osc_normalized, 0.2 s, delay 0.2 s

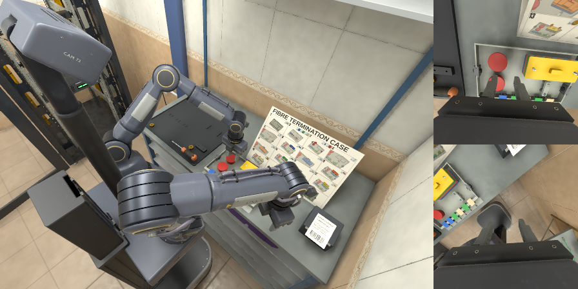R 242 -401 253, 0 1 -100, -50 -86 -1, 56. L 449 -90 91, 0 -1 -100, 5 -100 1, 36. Base. Camera -68 -456 902, 48 44 -76, 69 -72 2

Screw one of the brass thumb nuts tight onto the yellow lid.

[0.000, 0.000, 0.000, 0.000, 0.000, 0.000, -0.01, -0.068, 0.299, -0.004, -0.002, -0.009, 0.019, 0.34, 0.000, 0.000, 0.000]
